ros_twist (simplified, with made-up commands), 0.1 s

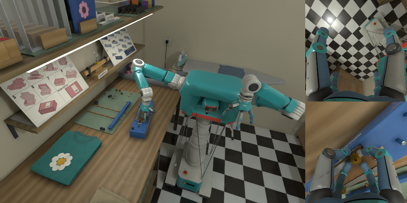R 282 -424 911, 1 -1 -100, 21 -98 1, 33, tips 0 -24 123, 24 0 123, 0 23 123, -24 0 123. L 399 131 1164, 1 0 -100, 0 -100 0, 126, tips 0 73 123, 73 0 123, 0 -73 123, -73 0 123. Base. Camera 1228 -87 1773, -78 -24 -58, -32 95 4

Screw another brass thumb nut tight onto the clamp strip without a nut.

right_twist: {linear: {x: 0.000, y: -0.004, z: -0.001}, angular: {x: 0.00, y: 0.00, z: 2.09}}
right_gripper: {position: 0.034}
right_thumb: {thumb_x: 0.000, thumb_y: 0.000, thumb_z: 0.000}
right_index: {index_x: 0.000, index_y: 0.000, index_z: 0.000}
right_middle: {middle_x: 0.000, middle_y: 0.000, middle_z: 0.000}
right_ring: {ring_x: 0.000, ring_y: 0.000, ring_z: 0.000}
left_twist: {linear: {x: 0.000, y: 0.000, z: 0.000}, angular: {x: 0.00, y: 0.00, z: 0.00}}
left_gripper: {position: 0.126}
left_thumb: {thumb_x: 0.000, thumb_y: 0.000, thumb_z: 0.000}
left_index: {index_x: 0.000, index_y: 0.000, index_z: 0.000}
left_middle: {middle_x: 0.000, middle_y: 0.000, middle_z: 0.000}
left_ring: {ring_x: 0.000, ring_y: 0.000, ring_z: 0.000}
cmd_vel: {linear: {x: 0.000, y: 0.000}, angular: {z: 0.00}}
